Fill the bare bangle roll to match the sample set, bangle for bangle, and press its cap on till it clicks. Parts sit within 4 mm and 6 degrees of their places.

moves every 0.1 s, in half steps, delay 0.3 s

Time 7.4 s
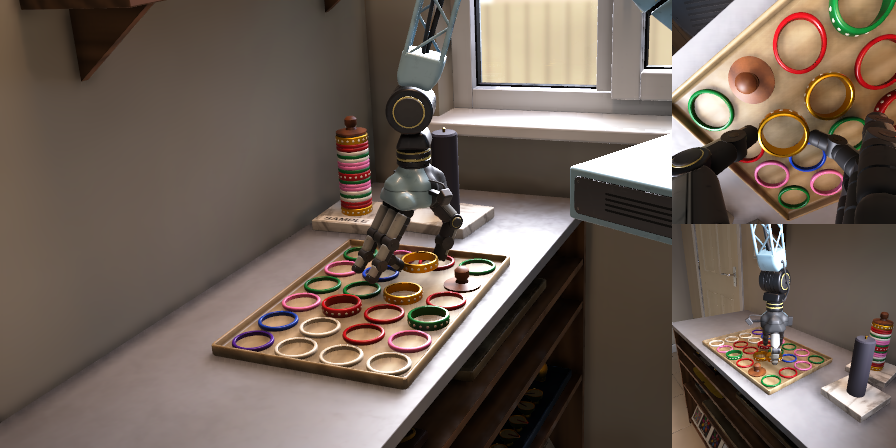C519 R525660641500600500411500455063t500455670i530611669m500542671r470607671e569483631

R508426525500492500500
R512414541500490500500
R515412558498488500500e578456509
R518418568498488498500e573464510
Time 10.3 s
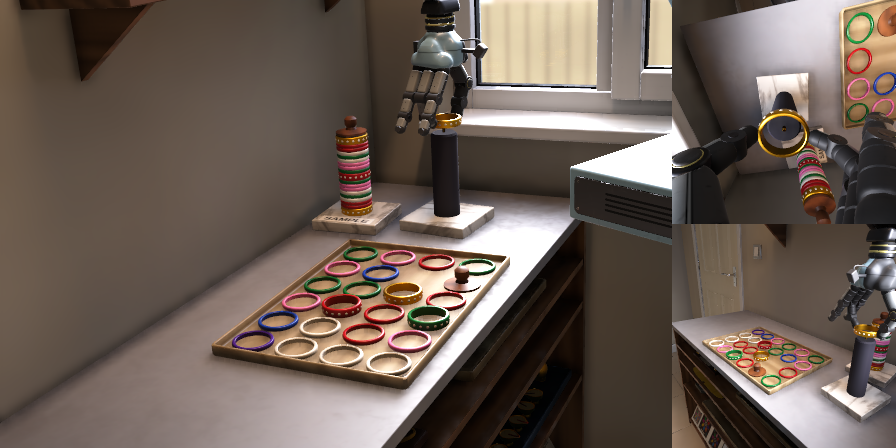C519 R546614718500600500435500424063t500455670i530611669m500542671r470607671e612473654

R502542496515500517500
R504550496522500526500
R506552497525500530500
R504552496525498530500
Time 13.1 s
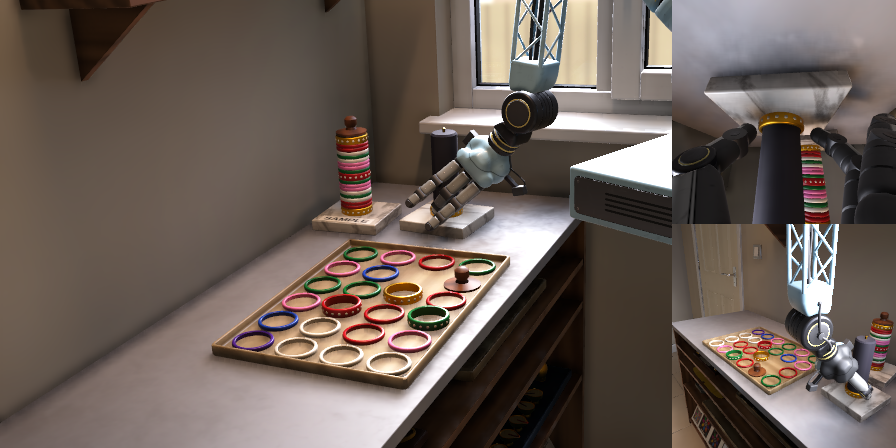C519 R549658713449576540435496424071t500451675i530618663m500545677r470623659e603492675

R501484420468504479500t500503499i500500499m500495499r500503497
R493488419470506477500t500500498i500501499m500499497r500504496
R485490422476506474500t500501501m500497499
R482494428480506474500t500504500i500500499m500493498r500502499
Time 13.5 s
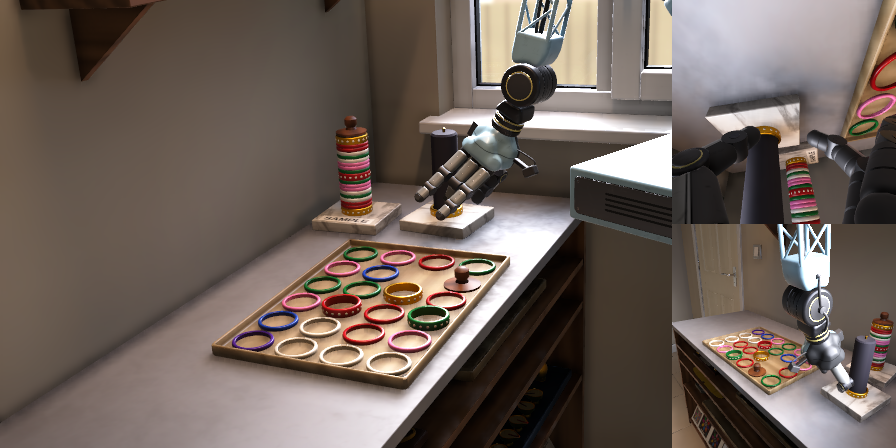C519 R554653698458589521433485427060t500458668i530623658m500541671r470621661e614482668

R478496434484506475500t500500498i500503497m500501499r500505496
R477498442488506473500t500501499i500502498m500498498r500503497e442494457
R475498444490506473500t500503499i500501499m500495498r500498502
R471500437492508473500t500498499i500503497m500503500r500502498e445504467
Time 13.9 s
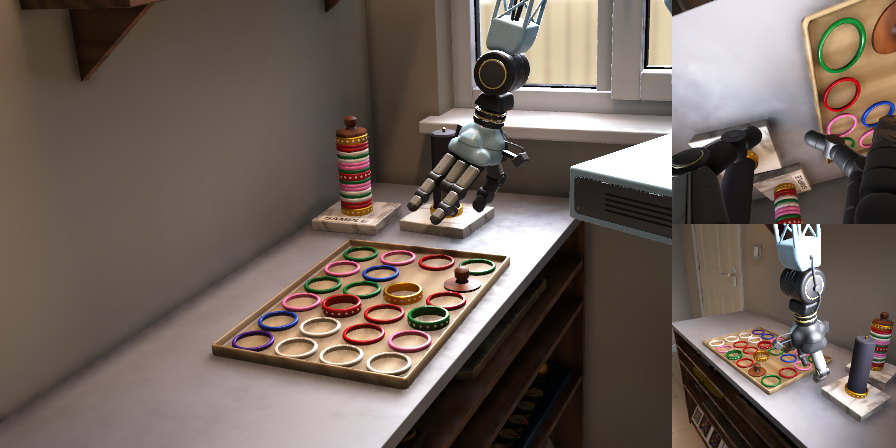C519 R551652681476597507427487433052t500460668i530620661m500535669r470621661e608477658

R466502427494508475500m500504500r500502498e439508463
R459506416495510484500t500497499i500507494e438506452
R454506408499510494500e441504445
R452508403500512498500i500507493e445502441
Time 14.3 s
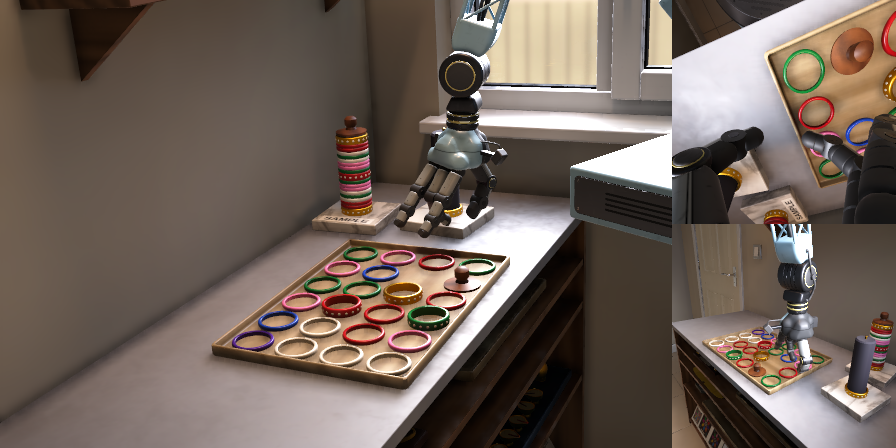C519 R546652668495600501422497438050t500461666i530618663m500535667r470622659e596477650

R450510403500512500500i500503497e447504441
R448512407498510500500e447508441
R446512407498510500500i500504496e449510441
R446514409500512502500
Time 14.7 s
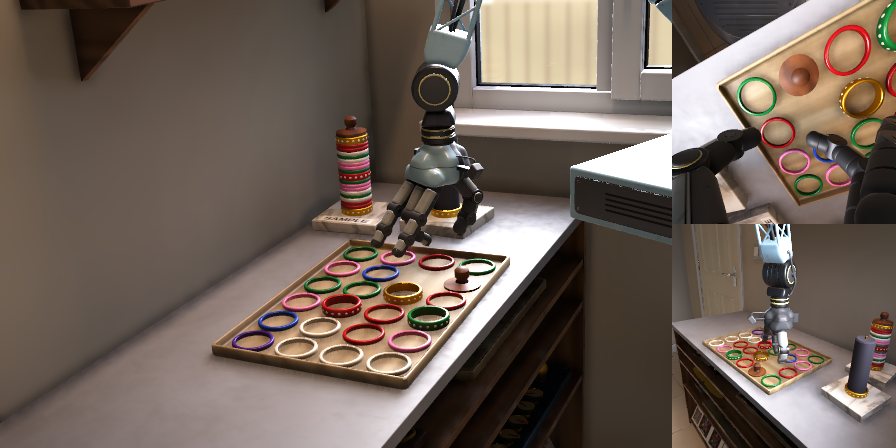C519 R536654647500600501417500445056t500459665i530623658m500539667r470624657e583477638

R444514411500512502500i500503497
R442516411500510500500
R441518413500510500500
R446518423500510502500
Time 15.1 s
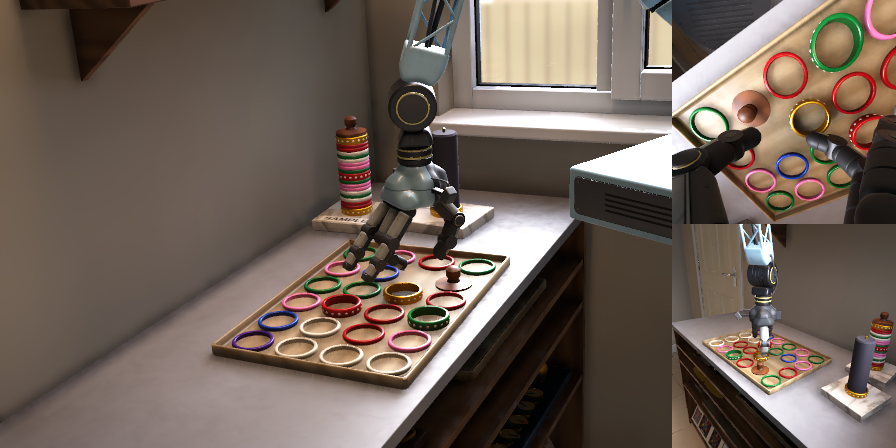C519 R524657627500600500412500452057t500459665i530622659m500539667r470625657e571480624

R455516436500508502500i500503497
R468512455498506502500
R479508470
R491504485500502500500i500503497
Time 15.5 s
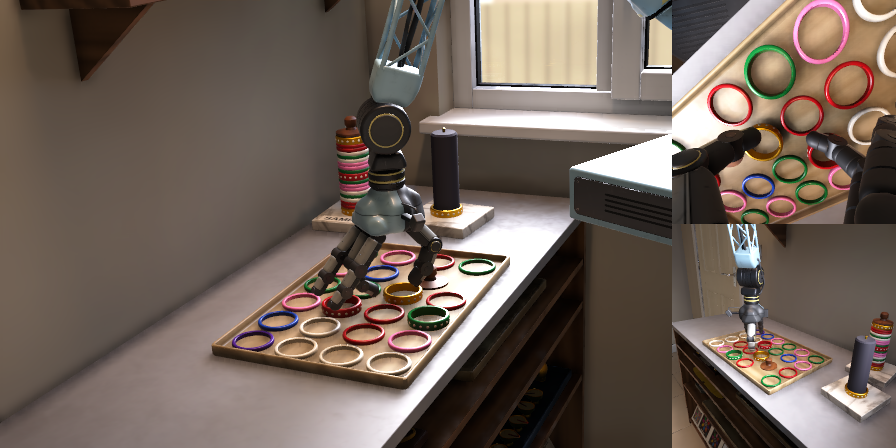C519 R512661609500600501409501459057t500459665i530621660m500539667r470625657e560484611

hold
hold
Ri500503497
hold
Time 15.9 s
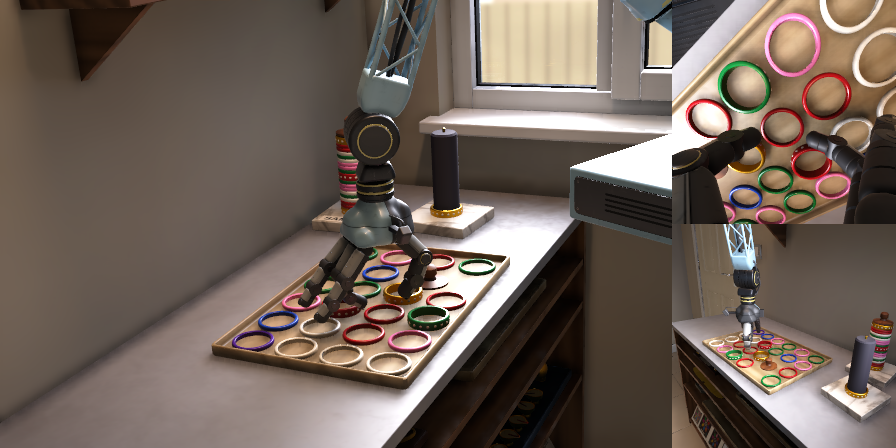C519 R508662604500600500407501462057t500459665i530619662m500539667r470625657e556487606

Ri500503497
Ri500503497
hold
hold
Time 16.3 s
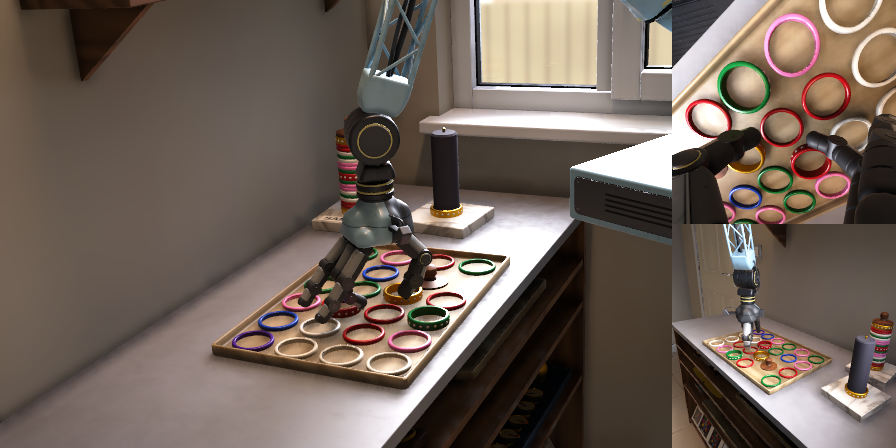C519 R508662604500600500408500462057t500459665i530617664m500539667r470625657e556487606

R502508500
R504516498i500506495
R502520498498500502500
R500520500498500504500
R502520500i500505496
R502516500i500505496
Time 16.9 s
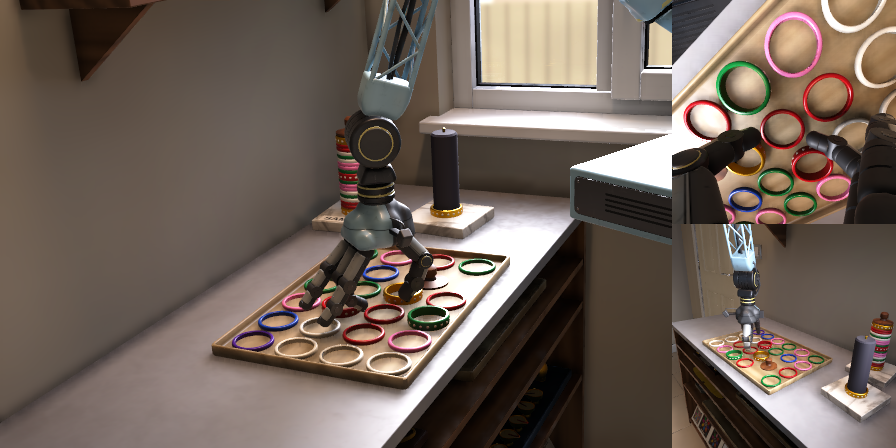C519 R508664604500600500408500462057t500459665i530616665m500539667r470625657e555488606

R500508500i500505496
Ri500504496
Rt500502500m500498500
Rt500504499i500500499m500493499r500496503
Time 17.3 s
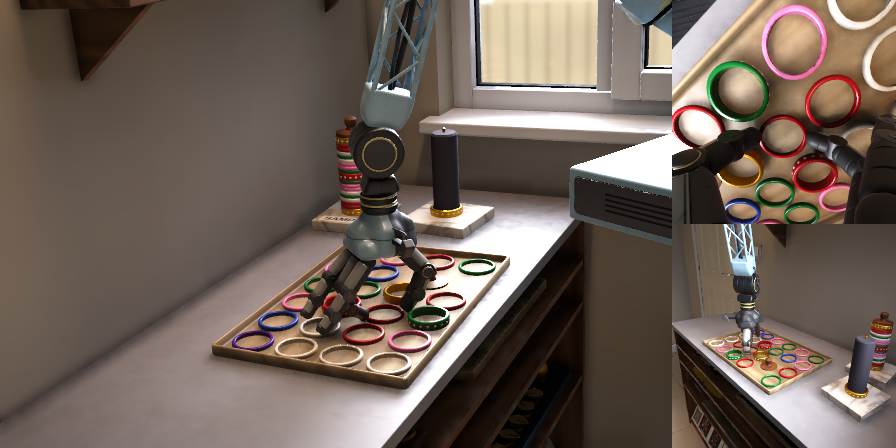C519 R508668603499600499408499462057t500459665i530620661m500539667r470625657e553491607

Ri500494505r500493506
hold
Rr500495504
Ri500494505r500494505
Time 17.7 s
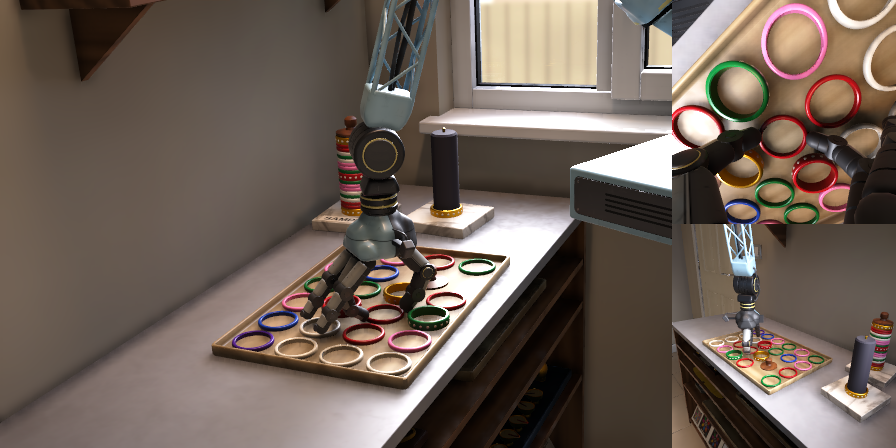C519 R508668603499600499408498462056t500459665i530623658m500538667r470624658e553491607

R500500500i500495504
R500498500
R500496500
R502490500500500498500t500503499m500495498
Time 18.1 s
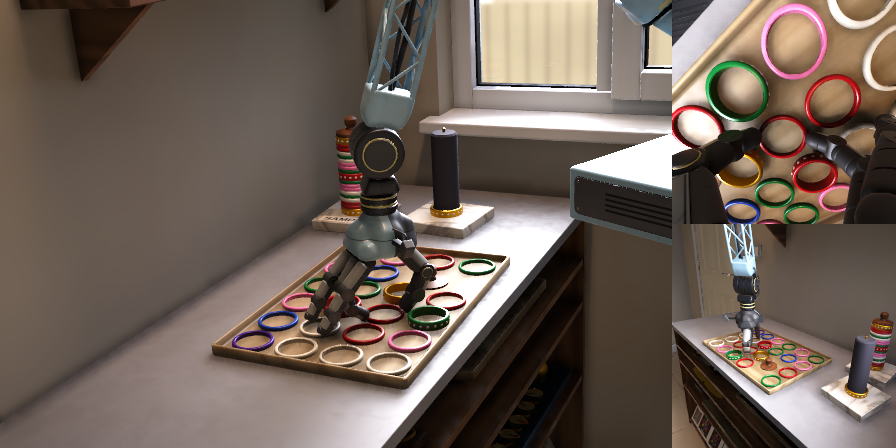C519 R508668603498600499408498462055t500460664i530617663m500538667r470617663e553491607

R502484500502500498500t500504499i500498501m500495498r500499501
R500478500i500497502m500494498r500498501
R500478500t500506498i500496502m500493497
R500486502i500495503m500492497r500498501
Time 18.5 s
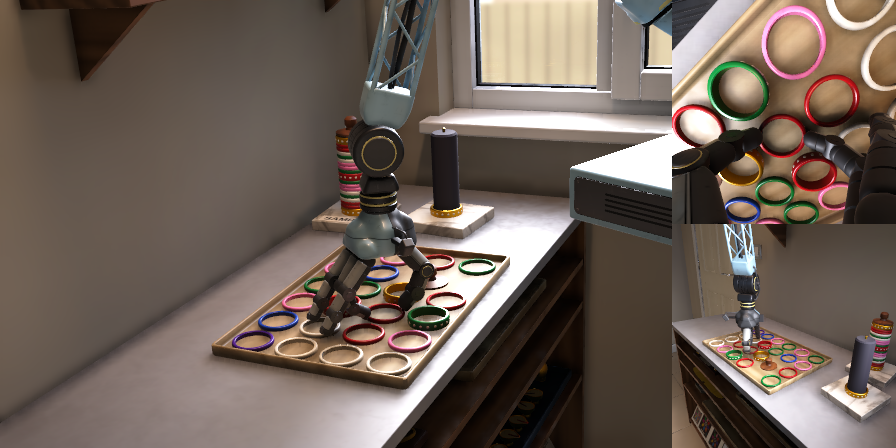C519 R508667603499600499408499462051t500461664i530613666m500535667r470613666e554490607

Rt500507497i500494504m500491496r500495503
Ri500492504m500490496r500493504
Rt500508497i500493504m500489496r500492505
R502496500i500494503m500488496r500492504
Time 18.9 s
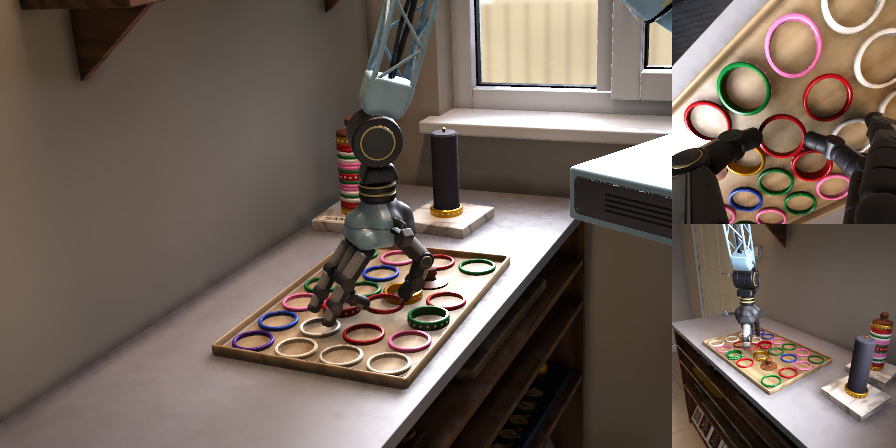C519 R508663604499600500408500462051t500461664i530609669m500536666r470611668e556487606

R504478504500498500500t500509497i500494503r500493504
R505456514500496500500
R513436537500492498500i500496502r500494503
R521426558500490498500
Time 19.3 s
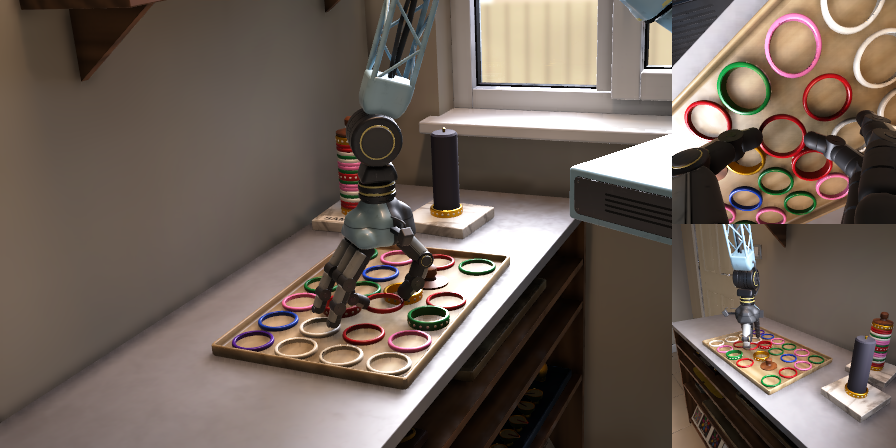C519 R508662604500600500408500462052t500461664i530600674m500536666r470602673e558486606

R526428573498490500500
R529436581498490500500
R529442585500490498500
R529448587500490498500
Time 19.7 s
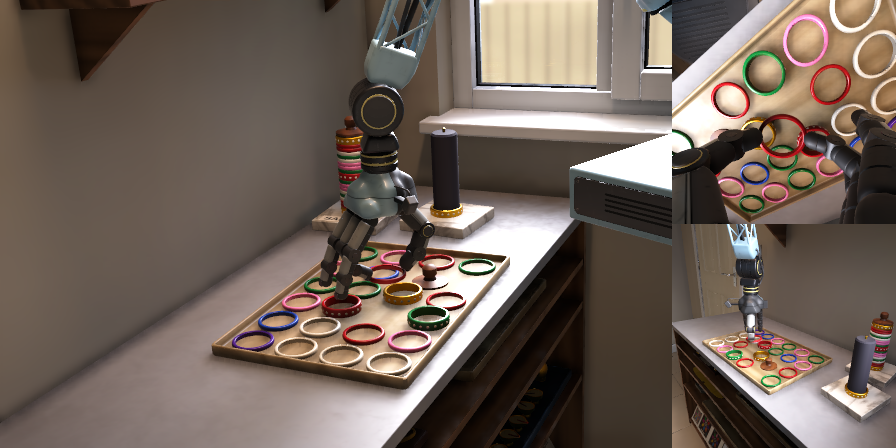C519 R512648613500600501410500456052t500461664i530596676m500536666r470596676e572476614

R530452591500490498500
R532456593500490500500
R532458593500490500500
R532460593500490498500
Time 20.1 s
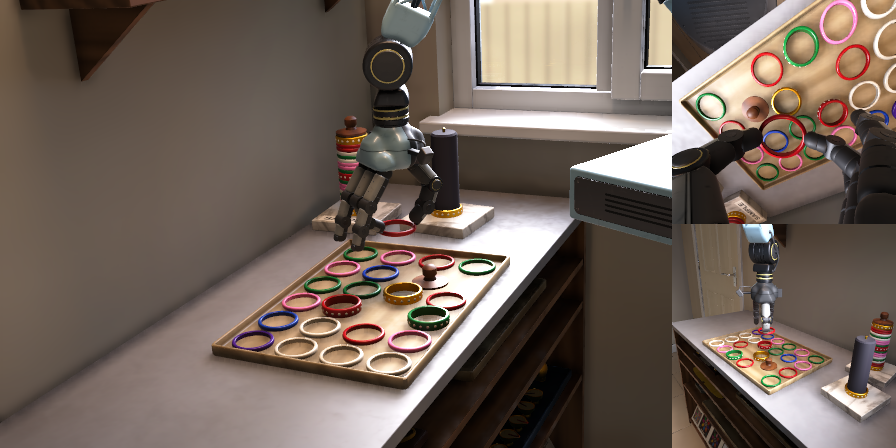C519 R517637629499600500414500450052t500461664i530596676m500536666r470595676e582471621

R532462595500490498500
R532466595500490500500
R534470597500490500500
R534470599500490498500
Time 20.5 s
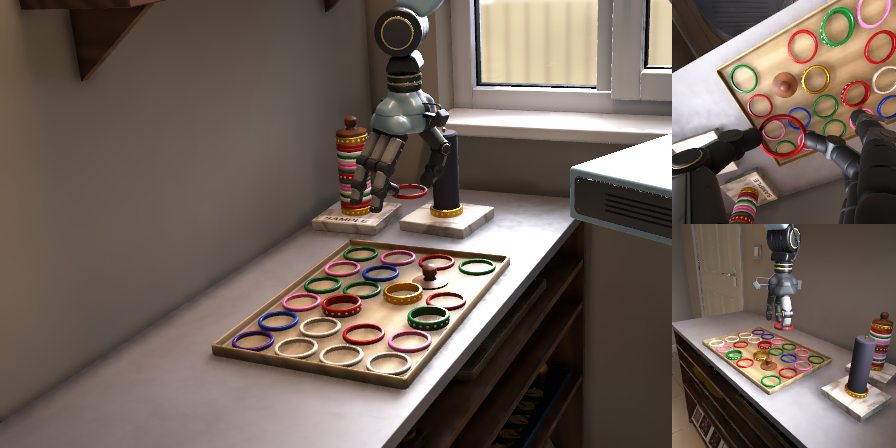C519 R524627650500600500418500443052t500461664i530596676m500536666r470595676e594467628

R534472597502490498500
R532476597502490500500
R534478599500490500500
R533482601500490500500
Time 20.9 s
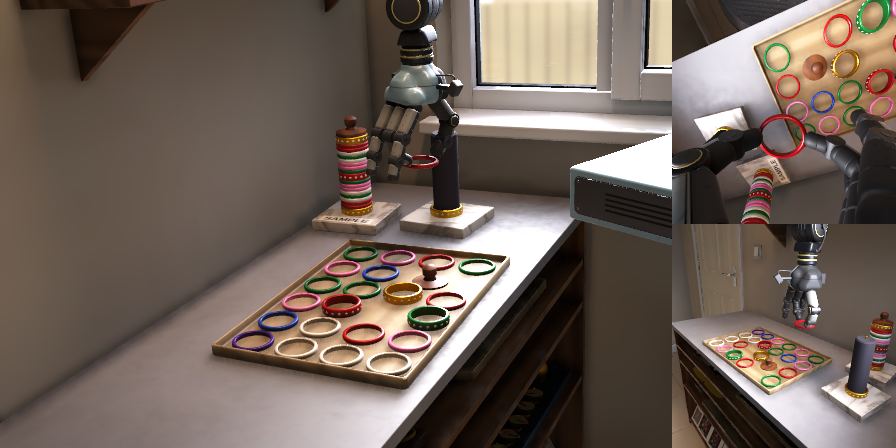C519 R531620671500600499423499436052t500461664i530596676m500536666r470595676e603466635

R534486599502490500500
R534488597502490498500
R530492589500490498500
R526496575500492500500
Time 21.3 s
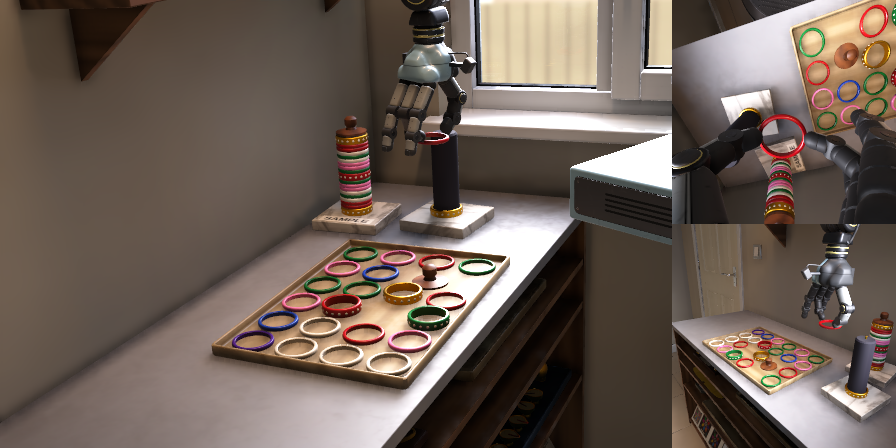C519 R539615693499600499428499430052t500461664i530596676m500536666r470595676e609468643

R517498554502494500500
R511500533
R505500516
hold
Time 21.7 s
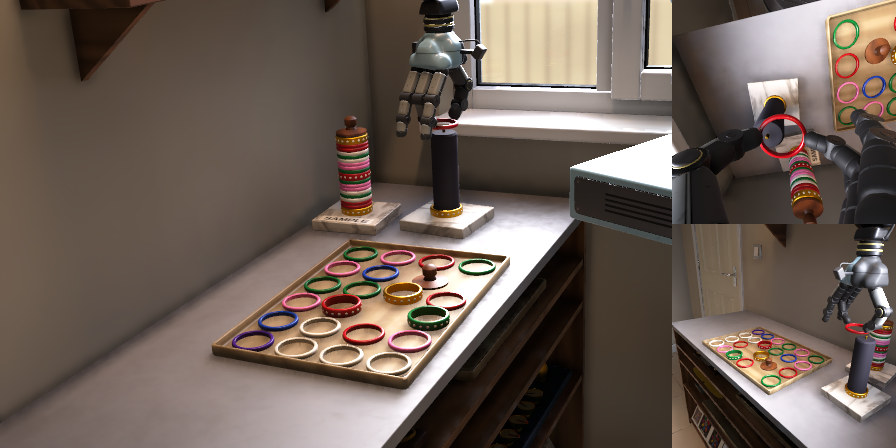C519 R545613712500600499434499425052t500461664i530596676m500536666r470595676e613471651

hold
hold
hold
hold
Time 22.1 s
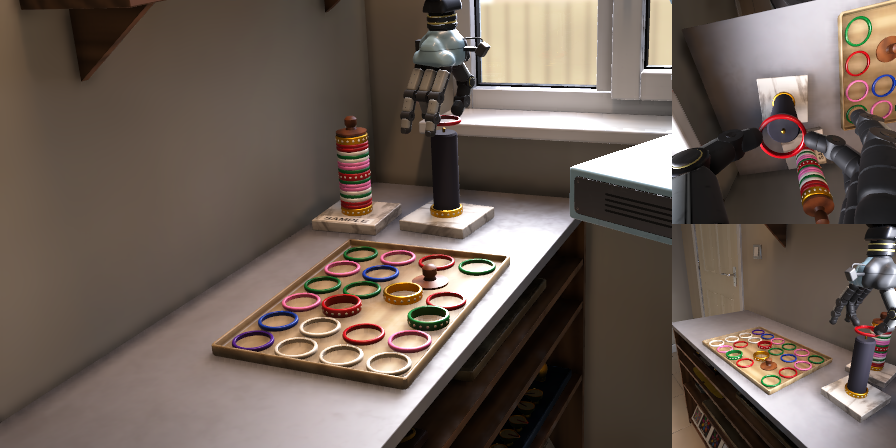C519 R547613717500600500435500424052t500461664i530596676m500536666r470595676e613472653

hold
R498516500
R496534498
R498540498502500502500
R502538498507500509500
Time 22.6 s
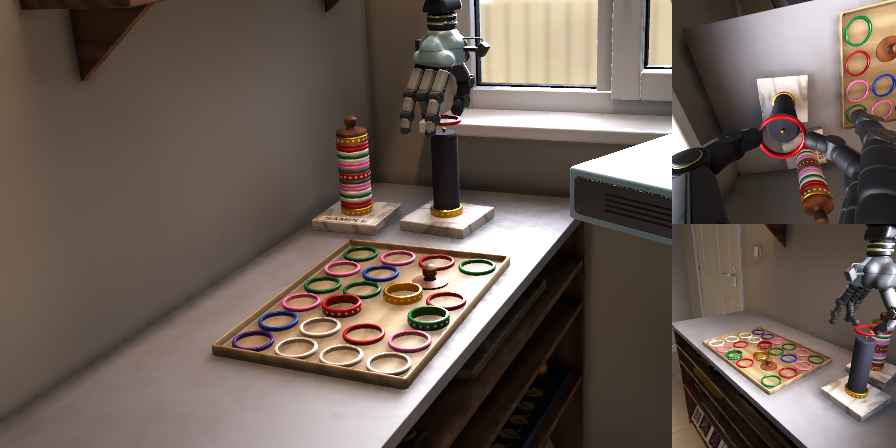C519 R547613717500600500435500424052t500461664i530596676m500536666r470595676e613472653

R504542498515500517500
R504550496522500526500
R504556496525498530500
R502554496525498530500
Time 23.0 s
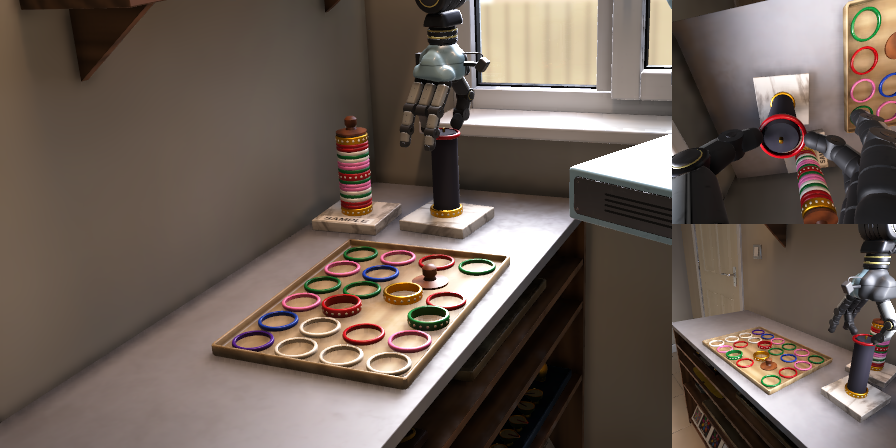C519 R546621716497600502435500424051t500461664i530596676m500536666r470595676e612474656

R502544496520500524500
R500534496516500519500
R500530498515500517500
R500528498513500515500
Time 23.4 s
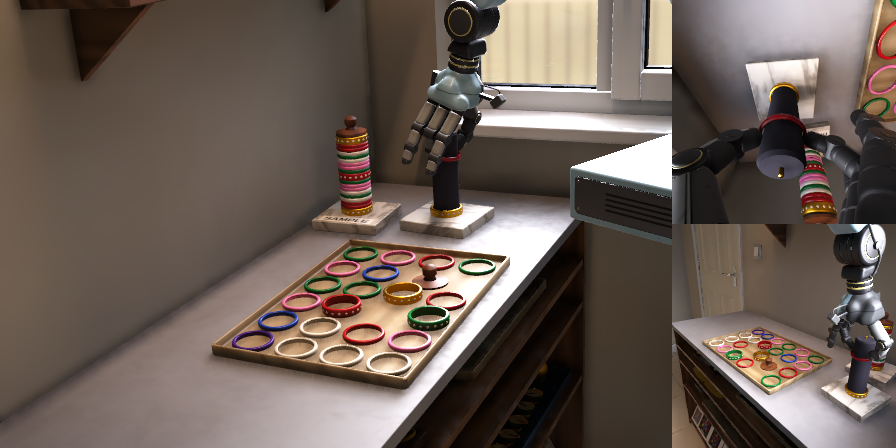C519 R547632716478596519435500424051t500461664i530596676m500536666r470595676e614474656

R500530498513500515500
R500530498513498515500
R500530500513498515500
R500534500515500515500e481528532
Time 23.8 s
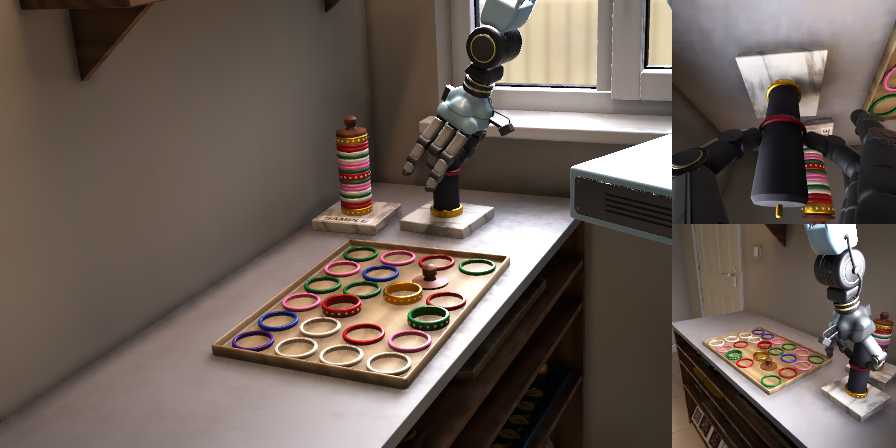C519 R547639716466590529435500424051t500461664i530596676m500535666r470595676e611475657

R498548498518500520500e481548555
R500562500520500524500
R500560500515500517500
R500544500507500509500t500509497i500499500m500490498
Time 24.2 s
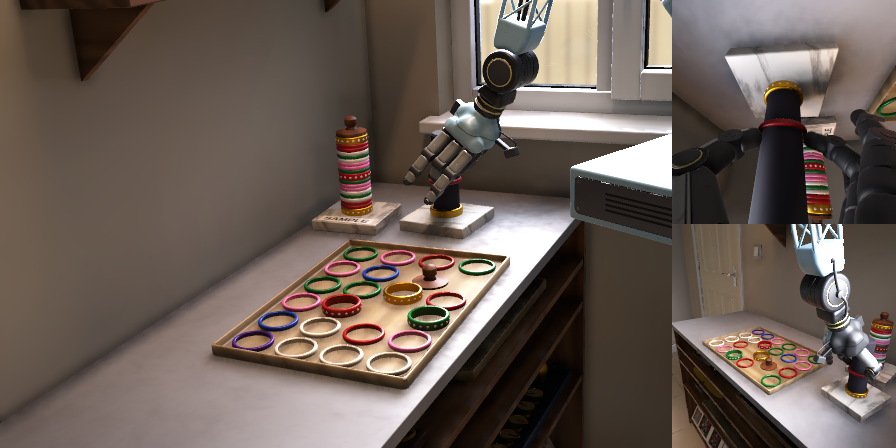C519 R547646716456582537435500424051t500461664i530596676m500535665r470595676e607480662

R500524498t500504499m500496499
Rt500500501i500501500m500500501
Rt500499501i500501500m500500501
Rt500499502m500501502
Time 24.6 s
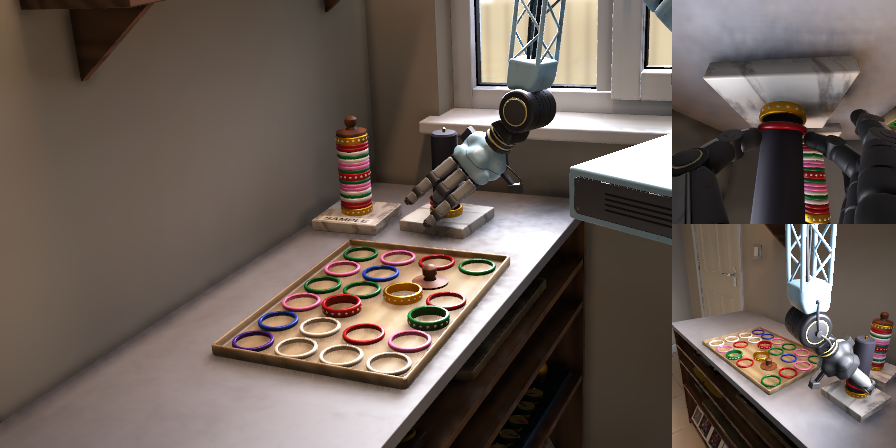C519 R547657716447572545435500424051t500461664i530595676m500536666r470595676e602494675

Rt500499503m500502503
Rt500499503m500502503
hold
hold
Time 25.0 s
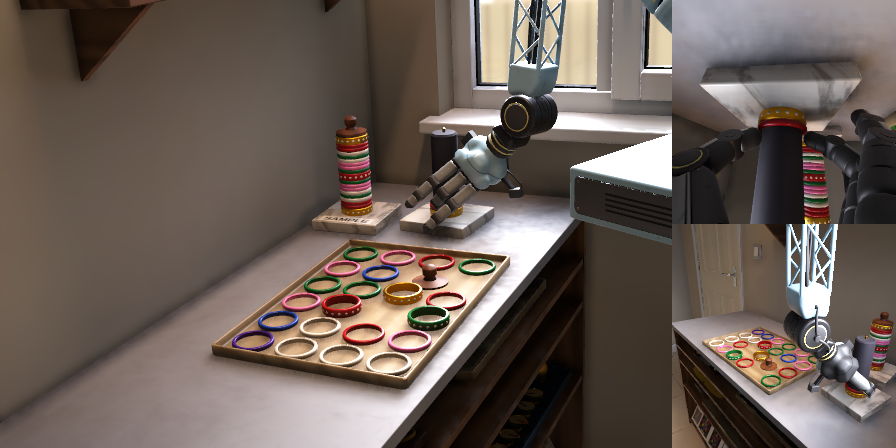C519 R547658716447572545435500424053t500460665i530596676m500536667r470595676e602494675

hold
hold
Rt500501499
hold
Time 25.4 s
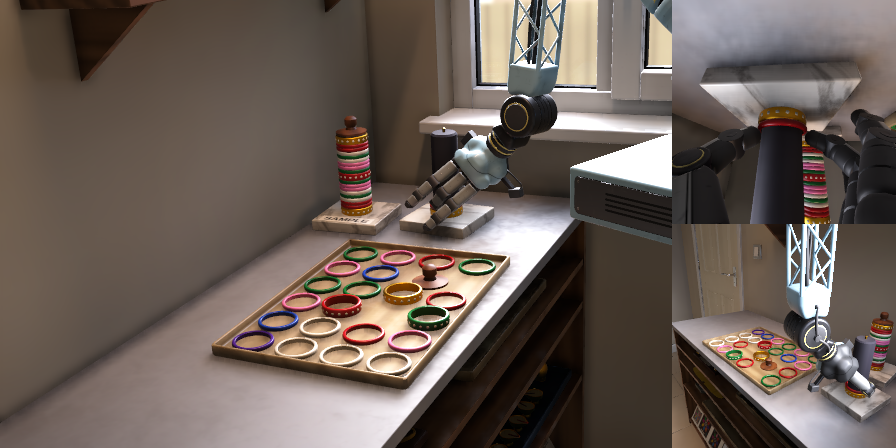C519 R547658716447572545435500424056t500458668i530596676m500538670r470595676e602494675

Rt500501499
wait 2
R505492488498500498500
R512480475496500496500t500500499i500515492m500502499r500515492
R513472447495494488500i500528481m500501500r500529481
R509472420496486478500t500503499i500522485m500496499r500523485
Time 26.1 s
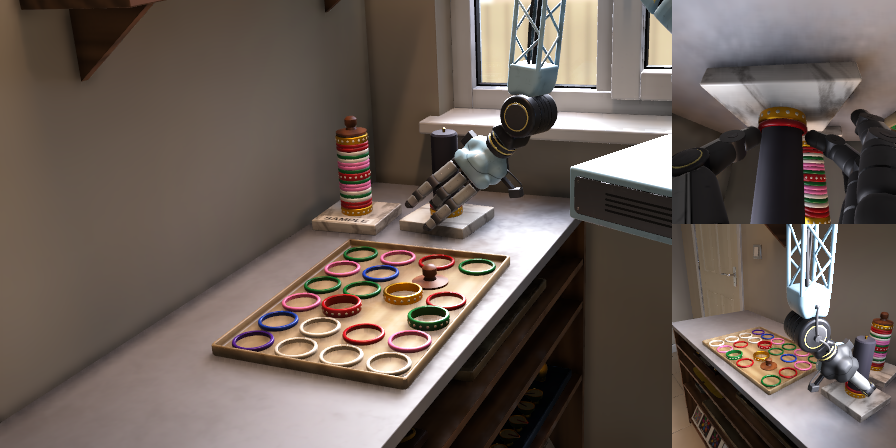C519 R547658716447572545435500424055t500459667i530596676m500538670r470595676e602494675

R502478404496480472500t500504498i500504497m500493498r500504497
R497486399497478470500t500499500i500499501m500502500r500498501
R492492403494480471500i500506495m500504499r500506495
R490496407494480473500t500497500i500509493m500505499e470472429
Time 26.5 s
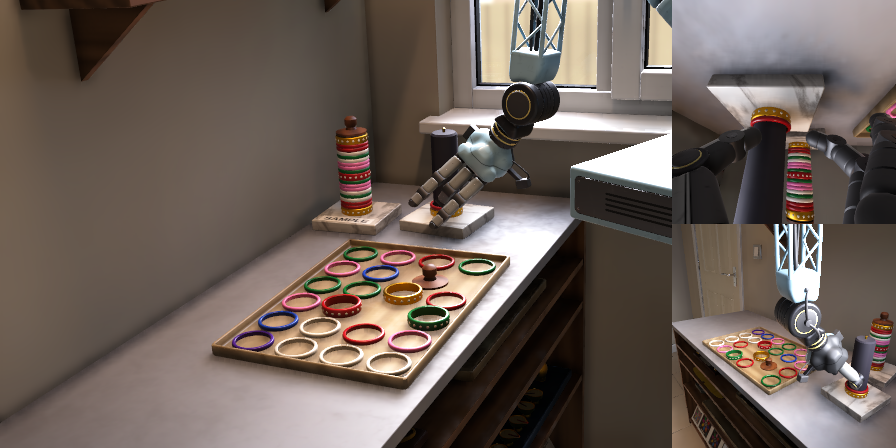C519 R549653702453579540441505420054t500460666i530619662m500537669r470619662e599482660

R490498411494480475500e472478435
R487500415494480477500e466482433
R485504414494478477500e462486430
R485506414492478477500r500501499
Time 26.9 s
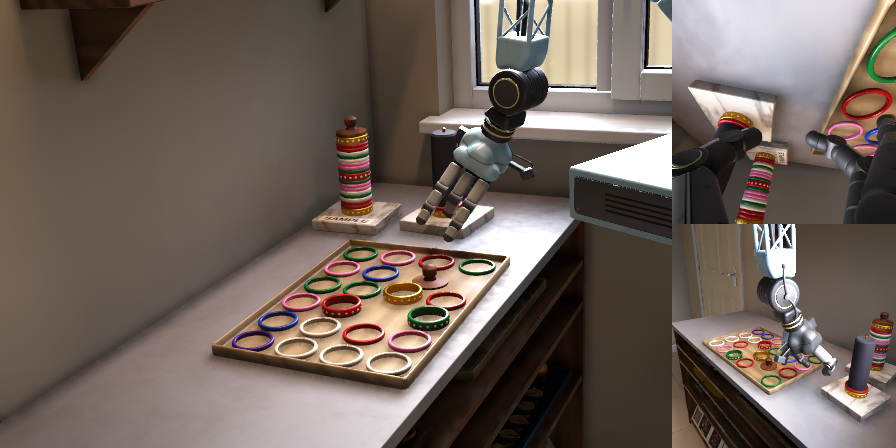C519 R548651684463587532454512412056t500460665i530622659m500539668r470621660e593477648

R484506412490478477500
R482508406490476477500
R480510402490474477500
R478514402488474477500
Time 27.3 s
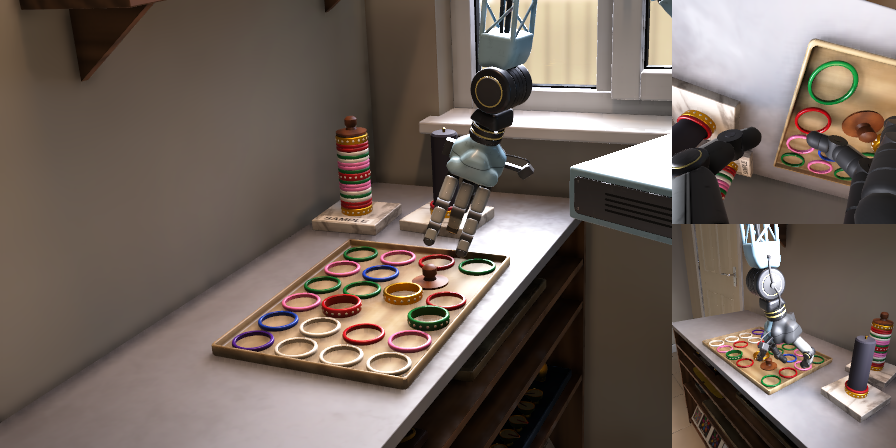C519 R546652665473594522471514405057t500459665i530625657m500539667r470624657e585474633

R478516404488474477500
R478518404486472479500
R478520404486472481500
R483522416489476487500
